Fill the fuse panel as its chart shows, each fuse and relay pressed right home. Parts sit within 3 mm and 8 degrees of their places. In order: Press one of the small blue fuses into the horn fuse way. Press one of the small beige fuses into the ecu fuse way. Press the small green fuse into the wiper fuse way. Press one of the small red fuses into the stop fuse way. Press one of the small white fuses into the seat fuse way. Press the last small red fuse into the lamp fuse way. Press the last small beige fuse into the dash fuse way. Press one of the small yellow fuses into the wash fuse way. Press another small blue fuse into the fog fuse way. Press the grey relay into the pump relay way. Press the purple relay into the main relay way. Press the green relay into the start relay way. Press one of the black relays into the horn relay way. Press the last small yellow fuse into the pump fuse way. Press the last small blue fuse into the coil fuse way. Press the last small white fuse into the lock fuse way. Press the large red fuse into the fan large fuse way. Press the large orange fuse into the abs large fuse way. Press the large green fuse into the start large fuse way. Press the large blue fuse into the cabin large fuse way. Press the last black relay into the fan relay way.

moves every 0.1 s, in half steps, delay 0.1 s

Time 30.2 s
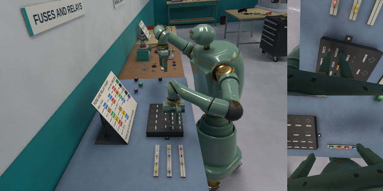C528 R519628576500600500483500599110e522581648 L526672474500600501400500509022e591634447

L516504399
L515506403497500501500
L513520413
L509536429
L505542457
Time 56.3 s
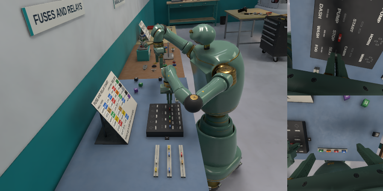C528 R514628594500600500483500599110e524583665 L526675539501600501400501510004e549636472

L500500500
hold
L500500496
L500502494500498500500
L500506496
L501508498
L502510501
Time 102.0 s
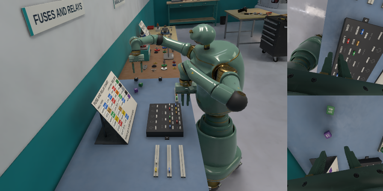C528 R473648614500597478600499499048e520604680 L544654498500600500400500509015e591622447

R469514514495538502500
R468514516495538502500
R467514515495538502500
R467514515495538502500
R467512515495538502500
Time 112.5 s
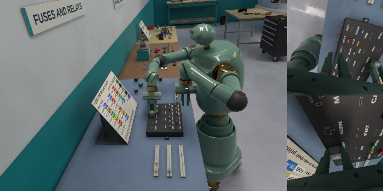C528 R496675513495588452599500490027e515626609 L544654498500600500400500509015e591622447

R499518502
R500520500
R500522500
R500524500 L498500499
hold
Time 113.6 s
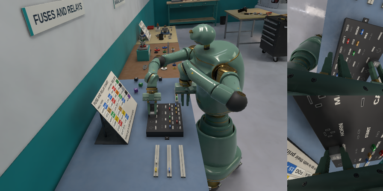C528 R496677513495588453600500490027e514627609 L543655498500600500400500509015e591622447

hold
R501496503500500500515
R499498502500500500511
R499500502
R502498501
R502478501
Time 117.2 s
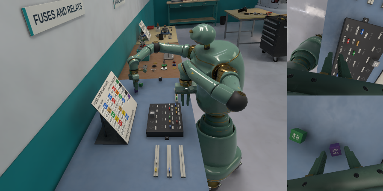C528 R467682612500600500527500404048e512616667 L544654498500600500400500509015e591622447

R503514499
R502504501
hold
hold
R500498500500500500462
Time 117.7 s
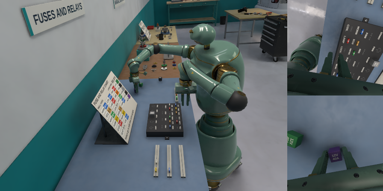C528 R467685611500600500526500403038e511619667 L544654498500600500400500509015e591622447

hold
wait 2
R502496501
R502484501
R503468499
R503446497500496500500
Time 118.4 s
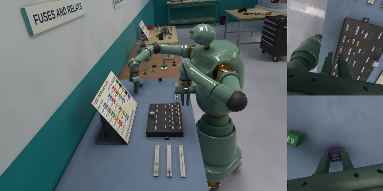C528 R467683611500600500526500403027e512617667 L544654498500600500400500509015e591622447

R505434491500488500500
R511448481500478500500
R515472471500468500500
R514488467500462500500
R516494468500462500500
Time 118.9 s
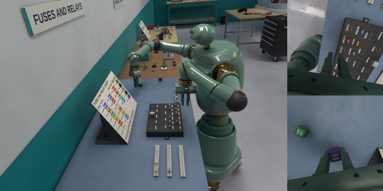C528 R469671606500600500544500410027e512610664 L544654498500600500400500509015e591622447

R516496468498464499500
R516496468498464499500
R516498468500462500500
R516498468500462500500
R516496468500462500500
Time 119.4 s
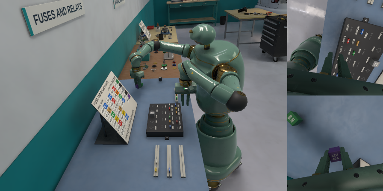C528 R473671597500600500573500432027e511609658 L544654498500600500400500509015e591622447

R516496468500462500500
R516496468500462500500
R516496468498464499500
R516496470498464499500
R516496470500462500500
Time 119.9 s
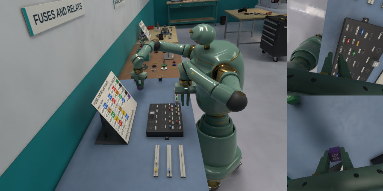C528 R477670589500600500591500458027e510608653 L544654498500600500400500509015e591622447

R516496468499462502500
R516496468499462502500
R516496468500462500500
R516496468500464500500
R516498468500464500500
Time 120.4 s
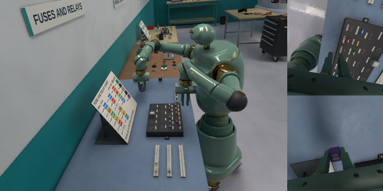C528 R481669580500600500600500494027e510607646 L544654498500600500400500509015e591622447

R516496468500462500500
R516496468500462500500
R516496468498462499500
R516498468498462499500
R516498468500462500500
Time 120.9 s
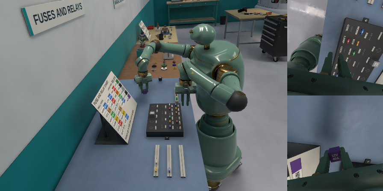C528 R485669571500600500596500529027e510606639 L544654498500600500400500509015e591622447

R516496468500464500500
R516496468500464500500
R516496468500462500500
R516496468500462500500
R518498468499464502500
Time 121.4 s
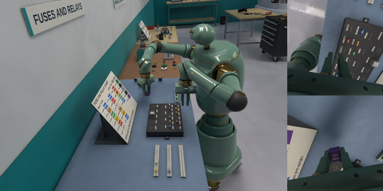C528 R489668562500600500579500561027e511605630 L544654498500600500400500509015e591622447

R516498468497464501500
R516496468498462499500
R516496470500462500500
R516496468500462500500
R516496468500462500500
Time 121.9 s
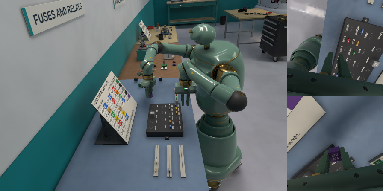C528 R494668552500600500549500587027e513605620 L544654498500600500400500509015e591622447

R516496468500462500500
R516498468500464500500
R516500470499464502500
R514506473499468502500
R511520483500478500500
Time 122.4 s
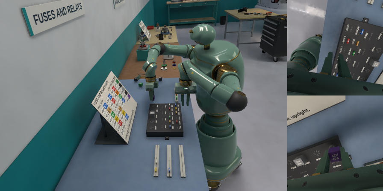C528 R498667543500600500516500599027e516605612 L544654498500600500400500509015e591622447

R505532491500490500500
R501522496498496499500
hold
hold
hold
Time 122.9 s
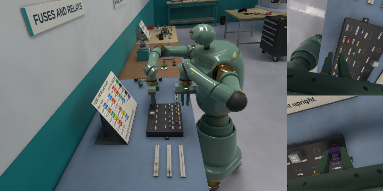C528 R498672541500600500508500600027e516608611 L544654498500600500400500509015e591622447

hold
R500502500
R498506499501502503500
R496508499500502504500
R498510499
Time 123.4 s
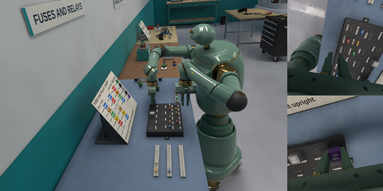C528 R498673541499600500509500600027e516608611 L544654498500600500400500509015e591622447

R499510502
R499510502
R502508501
R502508501
R500512500
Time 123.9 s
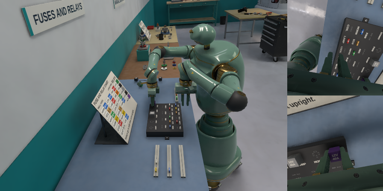C528 R498676541498600500509500600027e516610611 L544654498500600500400500509015e591622447

R500514500
R500516500
R500518500
R500520500
R500522500
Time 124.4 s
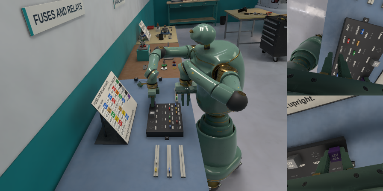C528 R498677541498600500510500600027e516611610 L544654498500600500400500509015e591622447

R500520500
hold
hold
R500506500
R500496500
R500494500
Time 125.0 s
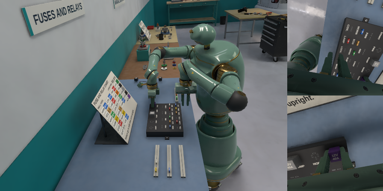C528 R498678541499600500510500600027e516611610 L544655498500600500400500509015e591622447

hold
hold
hold
R500496500499500502514
R500498500499500502511
R502500501500500500500
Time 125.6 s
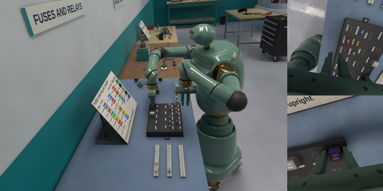C528 R498678541498600500510500600041e516611610 L544654498500600500400500509015e591622447

R502498501
R502478501
R502456501
R502440501
R502432501
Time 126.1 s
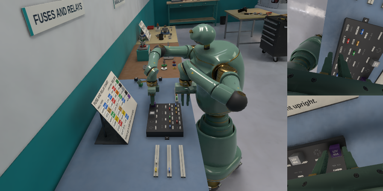C528 R498670541498600500510500600038e517606611 L544654498500600500400500509015e591622447

R502424501501500498500
R502422501
R502446501501500498500
R502478501
hold
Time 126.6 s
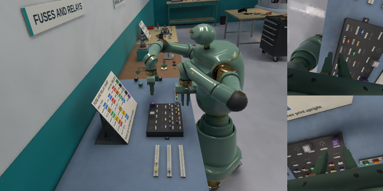C528 R498654541499600500510500600038e520598610 L544654498500600500400500509015e591622447

hold
hold
B500501501
B501507508
B502518522
B502529538
